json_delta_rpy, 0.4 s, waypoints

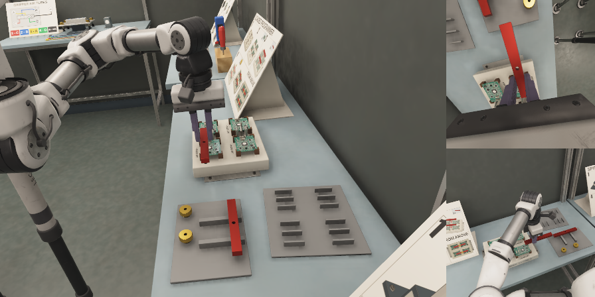R 591 122 118, 1 0 -100, -100 -1 -1, 17. Base. Camera 625 -538 474, 1 86 -52, 99 -6 -8

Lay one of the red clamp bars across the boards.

{"arm": {"position": {"x": 3.6, "y": 108.3, "z": -2.1}, "rotation": {"roll": 0.1, "pitch": 0.1, "yaw": 0.7}, "grip": 0.08}, "base": {"forward": -0.2, "left": 0.1, "turn_left": 0.0}}
